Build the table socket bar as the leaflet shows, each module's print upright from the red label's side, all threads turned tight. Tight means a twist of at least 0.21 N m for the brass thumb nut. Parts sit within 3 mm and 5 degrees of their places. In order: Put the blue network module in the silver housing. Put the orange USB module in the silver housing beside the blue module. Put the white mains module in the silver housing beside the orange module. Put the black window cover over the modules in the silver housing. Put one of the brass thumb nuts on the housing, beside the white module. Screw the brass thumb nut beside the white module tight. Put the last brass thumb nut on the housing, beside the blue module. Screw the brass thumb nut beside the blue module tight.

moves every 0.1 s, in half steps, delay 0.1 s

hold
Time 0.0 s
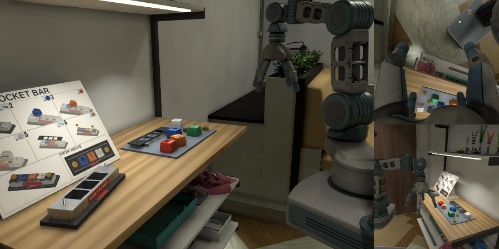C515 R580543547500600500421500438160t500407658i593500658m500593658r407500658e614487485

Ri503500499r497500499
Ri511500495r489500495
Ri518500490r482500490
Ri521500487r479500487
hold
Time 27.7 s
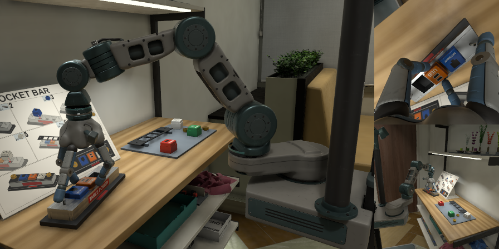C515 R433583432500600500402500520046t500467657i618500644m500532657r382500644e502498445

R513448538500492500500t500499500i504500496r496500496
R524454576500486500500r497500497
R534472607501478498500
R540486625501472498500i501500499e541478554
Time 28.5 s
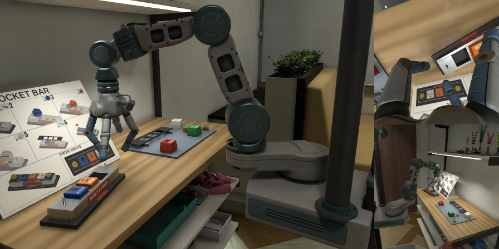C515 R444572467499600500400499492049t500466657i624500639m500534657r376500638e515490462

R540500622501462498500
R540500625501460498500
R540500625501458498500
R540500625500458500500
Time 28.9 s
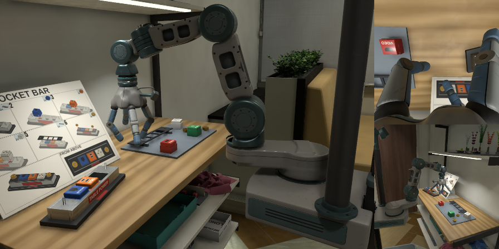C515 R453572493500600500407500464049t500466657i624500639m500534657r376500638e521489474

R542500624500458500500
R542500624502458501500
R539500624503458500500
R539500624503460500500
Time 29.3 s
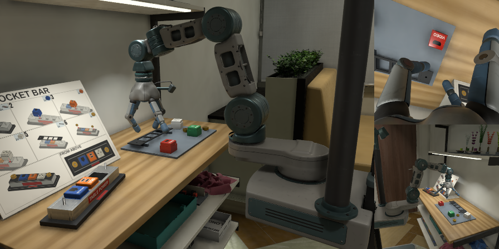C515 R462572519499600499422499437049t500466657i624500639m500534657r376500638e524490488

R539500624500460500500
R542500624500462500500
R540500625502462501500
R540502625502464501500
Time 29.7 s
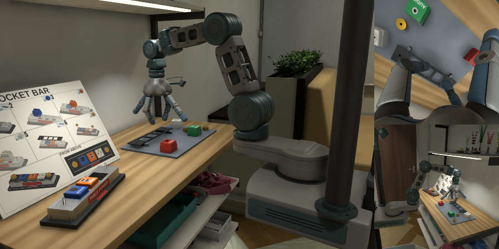C515 R470572546500600499444499417049t500466657i624500639m500534657r376500638e526492503

R542506624503466500500
R540510622503470500500
R536512614502474501500
R530514596500480500500
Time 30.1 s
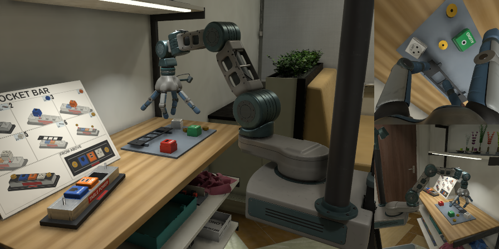C515 R479573572500600500467500406049t500466657i624500639m500534657r376500638e527499519

R523514573502486501500
R511510540502492501500
hold
hold
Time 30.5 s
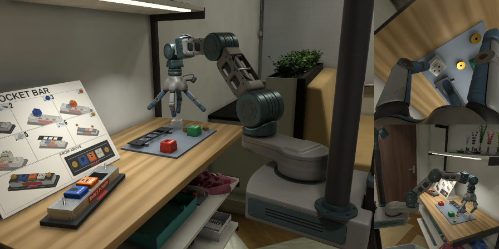C515 R484576588500600499478499402049t500466657i624500639m500534657r376500638e528506531

hold
hold
R501522498
R501542498501500498500
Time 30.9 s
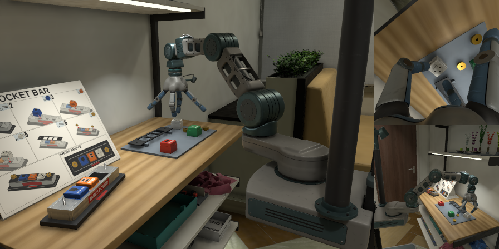C515 R484576588499600500478500402049t500466657i624500639m500534657r376500638e528506531

R500546500
R498536499
R500520500
hold
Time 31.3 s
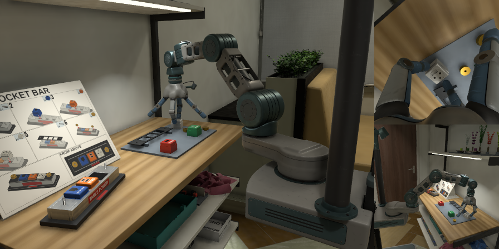C515 R484584588500600500478500402049t500466657i624500639m500534657r376500638e527507531

R500500500
hold
Rt500504500m500496500
hold
Rt500504500
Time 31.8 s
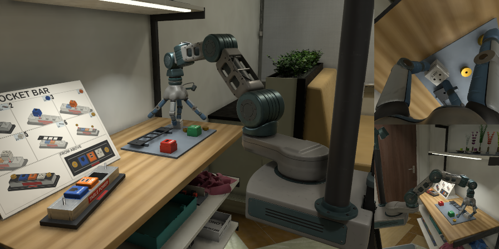C515 R484585588500600500478500402048t500467657i624500639m500533657r376500638e527507531

Rt500504500m500496500
Rt500504500m500496500
Rt500504500
Rt500503499m500494498
Rt500511494i497500502m500481491r503500502
R500498500t500519490i494500505m500470484r506500506
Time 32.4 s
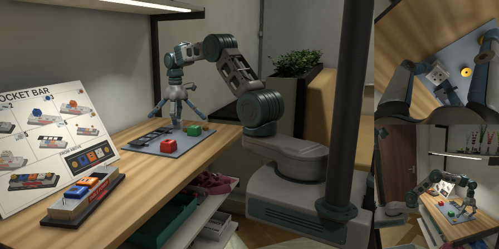C515 R484585588500600500478500402038t500472658i624500639m500529658r376500638e527507531

R500480500i493500506
R500458500t500519491i493500505m500469483r507500505
R500442500t500519491i493500505m500469482r507500505
R500440500i493500505m500468482r507500505
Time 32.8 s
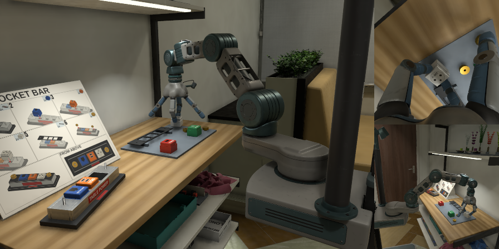C515 R484581588500600500478500402035t500474656i617500644m500528657r382500644e527506531

R500460500i493500505r507500505
Ri493500505r507500505
Ri493500504r507500505
Ri493500504r507500504
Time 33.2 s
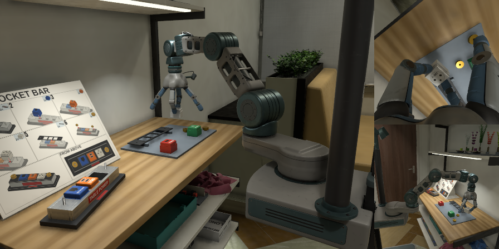C515 R484573588500600500478500402035t500474656i609500650m500527656r391500649e527505530

Rt500518492i507500495r495500496
Ri513500492
Rr490500493
Ri510500492r489500492
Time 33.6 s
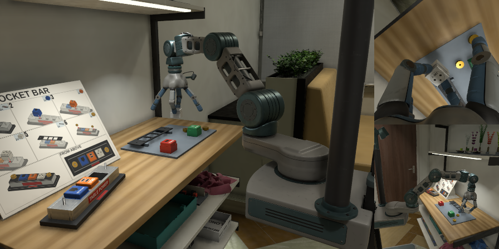C515 R484573588500600500478500402035t500474656i611500649m500527656r391500650e527506530

Ri505500496r489500491
Ri504500496r490500492
Ri504500496r492500492
Ri504500496
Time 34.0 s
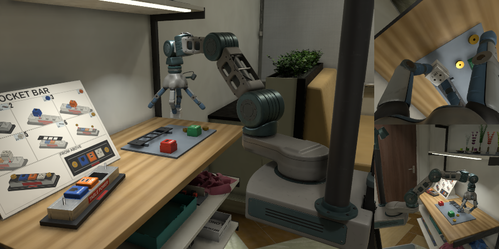C515 R484573588500600500478500402035t500473656i620500642m500527656r379500641e527506530

hold
hold
R491484470500506500500
R481470438500512500500
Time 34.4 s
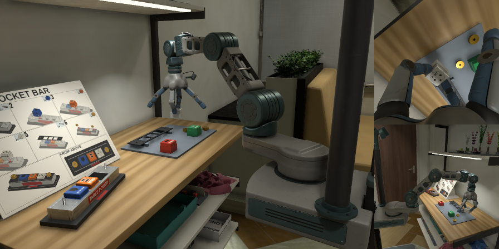C515 R484573588500600500478500402035t500473656i624500638m500527656r378500639e527506530

R469472405500520500500
R461486389500528500500e491458418
R459494379500532500500
R458496376500536500500
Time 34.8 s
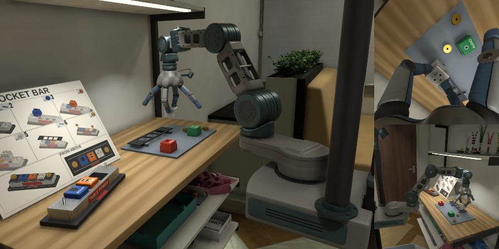C515 R478568571500600500464500407035t500473656i624500638m500527656r378500639e527497517

R460496378498538499500
R459498379498540499500
R458500376498540499500
R460500378497542500500
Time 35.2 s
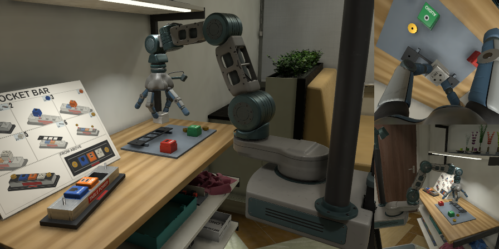C515 R469568545500600501440501420035t500473656i624500638m500527656r378500639e526492500

R460498378499544502500
R459498379500546500500
R458500376498546499500
R459500379498544499500
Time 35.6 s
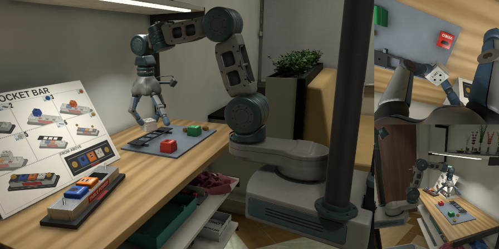C515 R461568518500600501418500443035t500473656i624500638m500527656r378500639e524489486

R459500379499544502500
R460500378499544502500
R460500378498542499500
R459500379498540499500
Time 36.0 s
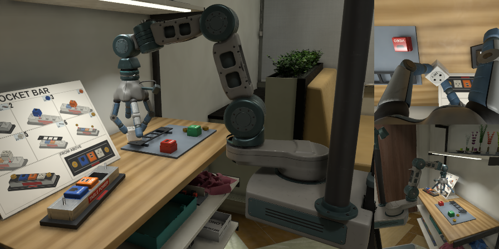C515 R452568492500600501404500473035t500473656i624500638m500527656r378500639e521489473

R459504379499538502500
R459504379499536502500
R460508380499534502500
R462514387500530500500
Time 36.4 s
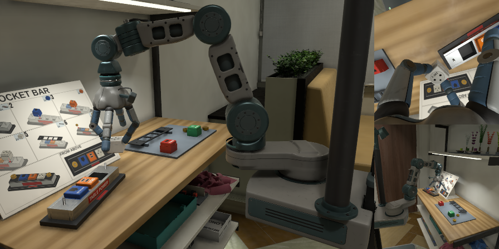C515 R443568467500600500400500501035t500473656i624500638m500527656r378500639e514491462

R469516405500522500500
R477516430499514502500
R488510464499508502500
R496502489
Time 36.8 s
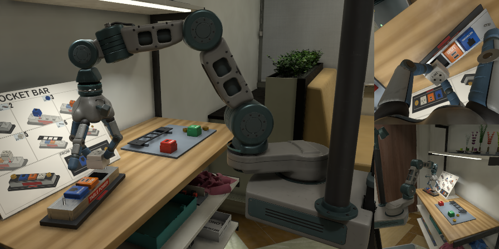C515 R436572446501600501402500519035t500473656i624500638m500527656r378500639e507494452

hold
hold
hold
hold
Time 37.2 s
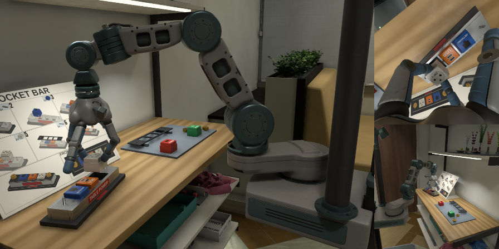C515 R436572445500600500402500520035t500473656i624500638m500527656r378500639e506495451

R502510501
R502522501499500502500
R500526500
R502524501
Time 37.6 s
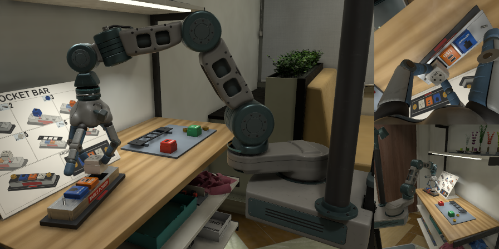C515 R436574445500600500402500520035t500473656i624500638m500527656r378500639e506495451

R500522500
R500522500
R500520500
R500520500e496504492
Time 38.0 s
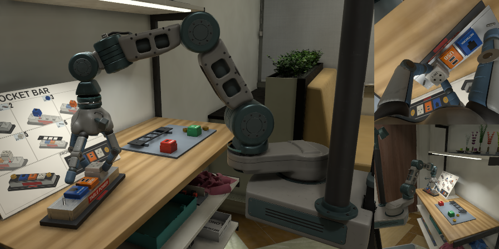C515 R436579445500600500402500520035t500473656i624500638m500527656r378500639e505495451

R500516500
R500512500
hold
hold
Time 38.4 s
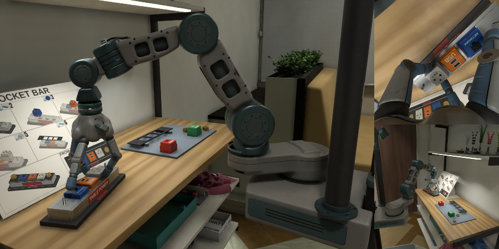C515 R436583445500600500402500520034t500473656i624500638m500527656r378500639e505496450

Rt500514494i502500498m500476488r497500498
Rt500505498i501500499m500491496r499500499
Rt500499500i499500500m500501500r501500500
Rt500497500i499500501m500503500
Rt500495500m500504500
Rt500496500
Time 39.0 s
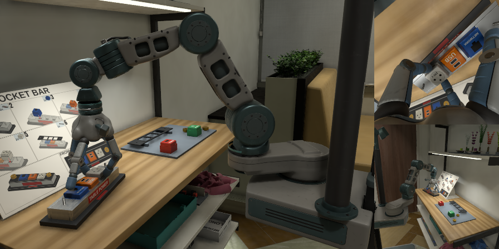C515 R436583445499600500402499520038t500472656i624500638m500529656r380500640e505496450

Rm500503500r497500498
Rt500497501
hold
R502498501
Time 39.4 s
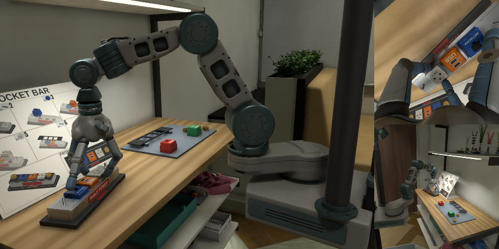C515 R436583445500600500402500520043t500470655i624500638m500532656r380500640e505496450

R502492501t500496501
R500468500t500498501m500501501r499500500
R500450500m500502501
R501462498t500499501
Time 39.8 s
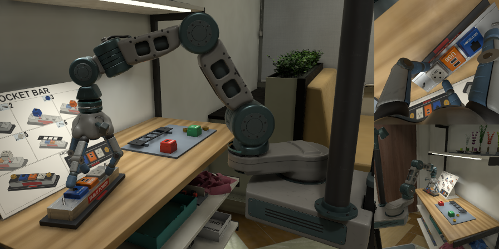C515 R436580445500600500402500520047t500466657i624500638m500532656r378500639e505495451

R500486500r499500499
Rm500502500r499500499
hold
Rt500499500
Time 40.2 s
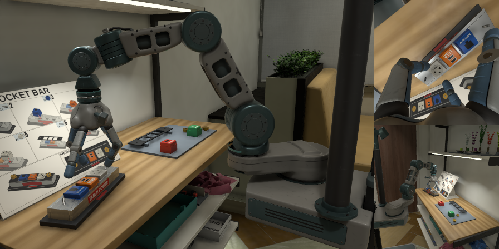C515 R436575445500600500402500520050t500465658i624500638m500534657r377500638e507495451

Rt500491502i496500504m500509503r504500503
Rt500472505i486500511m500527506r513500510
Rt500457503i476500516m500541504r523500516
Rt500455499i473500516m500550498r526500516
Rt500470496i480500511m500537495
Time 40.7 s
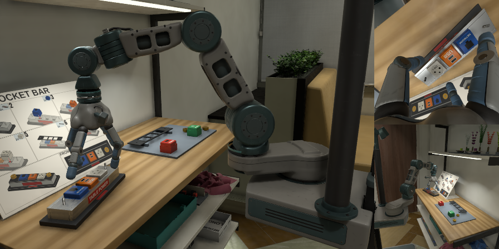C515 R436575445500600500402500520096t500441662i613500647m500556663r387500646e507495451

Rt500481496m500523495
hold
Rr502500501
R502496504500498500500t500505499i493500500m500495499r508500500
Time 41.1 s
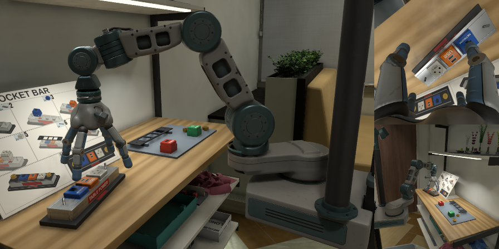C515 R436575445500600500402500520160t500407658i594500657m500592658r405500657e507495451

R508484532500492500500t500512500i488500500m500488500r513500501
R515470564500486500500i488500500r512500501
R523466596500476500500t500511500i489500500m500489500r512500500
R526472614501468498500t500511500i489500500m500489500r511500500
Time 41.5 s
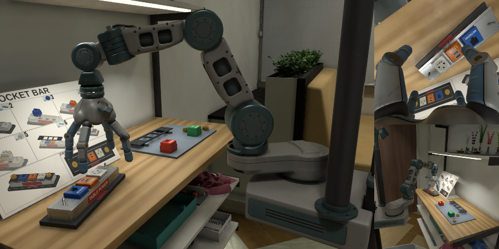C515 R437572451499600500401499514148t500417658i584500658m500584658r416500658e509493454

R527480622501464498500t500510499i489500499m500489499r510500499
R529486624500462500500t500510499i489500499m500490499r510500499
R529490624500462500500t500511500i489500500m500489500r511500500
R529494626501466498500t500503500i495500500m500495500r505500500
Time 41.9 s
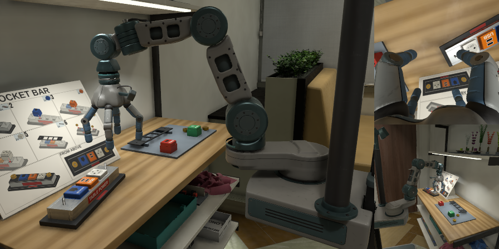C515 R443567476499600500401499489123t500429657i571500657m500571657r428500657e514491466

R528498625501474498500t500512500i482500500m500482500r518500500
R528500625500484500500t500503500i496500500m500496500r504500500
R530500625t500513499i482500499m500482499r518500499
R529502624t500498500i504500500m500504500r496500500
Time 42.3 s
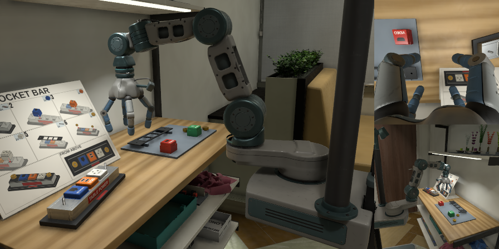C515 R449567503500600500405500469100t500440657i558500658m500559658r441500658e517491479

R529506624501500498500
R528512625
R528522621
R525530613
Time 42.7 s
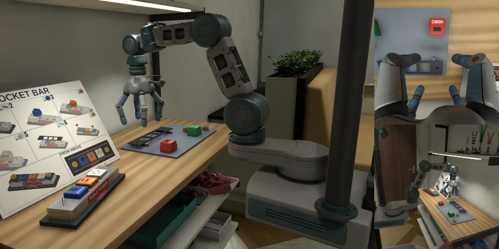C515 R455568529501600499405500468103t500438657i560500658m500561658r439500658e517494493

R521532592
R516532567
R508520535
R501506511502500501500
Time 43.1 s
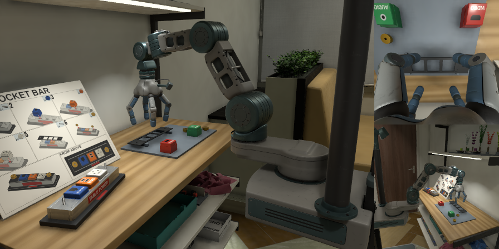C515 R460574549501600499405500469105t500438657i562500658m500562658r438500658e516498505

hold
hold
R501522498
R501542498
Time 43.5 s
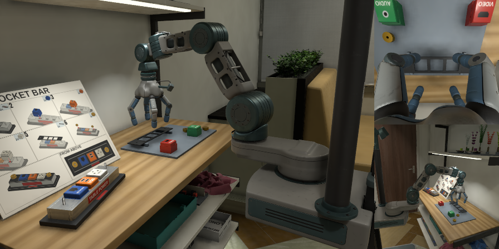C515 R460575551500600500405500468105t500438657i562500658m500562658r438500658e516498506

R500554500
R500554500
R501544498
R501530498
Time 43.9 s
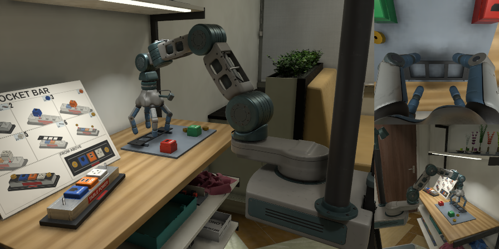C515 R460586550500600500405500468105t500438657i562500658m500562658r438500658e514500507

R500516500
hold
hold
hold
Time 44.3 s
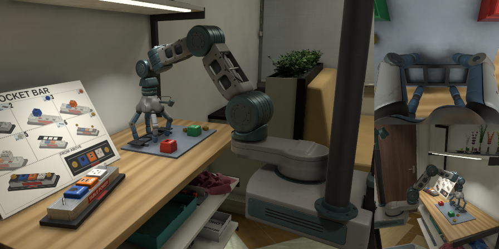C515 R460590550500600500405500469105t500438657i562500658m500562658r438500658e513500507

Rt500512500i488500500m500488500r512500500
R500498500
Rt500511500i488500500m500488500r512500500
Rt500503499i495500499m500495499r504500499
Rt500507499i489500498m500489498r511500498
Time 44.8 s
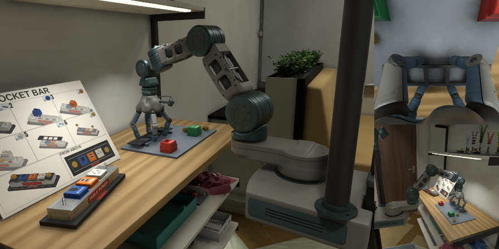C515 R460590550500600500405500469086t500448657i552500658m500553658r447500658e513500507

Rt500512498i481500496m500481496r520500496
Rt500514497i478500495m500478495r522500495
hold
R500488500i481500496m500481496r520500496
R500466500t500511498i482500496m500482496r519500496
R500444500t500510498r518500496
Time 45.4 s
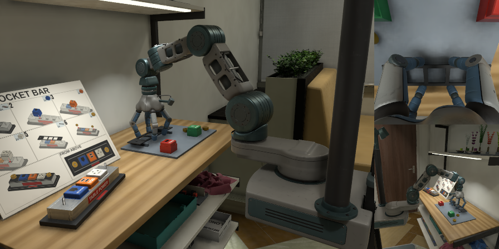C515 R460588550500600500405500469082t500450657i550500657m500551657r449500657e513500507

R500432500i483500496m500483496
R500444500r517500496
hold
R500494500
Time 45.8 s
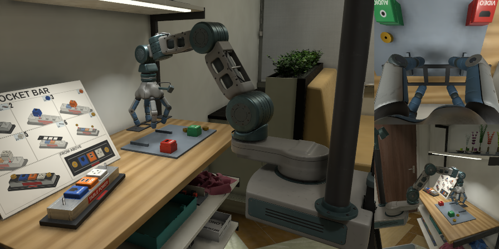C515 R461576550500600500405500469082t500450657i550500657m500551657r449500657e516498506

R500500500
Rt500511498i482500496m500482496r518500496
R497498482
R489492450500498500500e499488463
